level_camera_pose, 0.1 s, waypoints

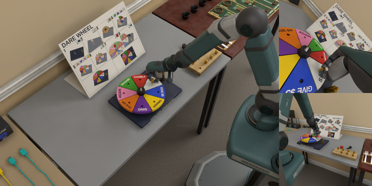R 55 1135 978, -8 100 5, -84 -9 54, 2, tips 15 33 123, 17 55 125, 7 45 63. Base. Camera 1224, 0 78 62, 100 1 0
R514784494492600505416491554002t500500500i500500500m500500500 B500500500

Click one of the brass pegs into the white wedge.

R514785494493600505416491554000t504528488i505472485
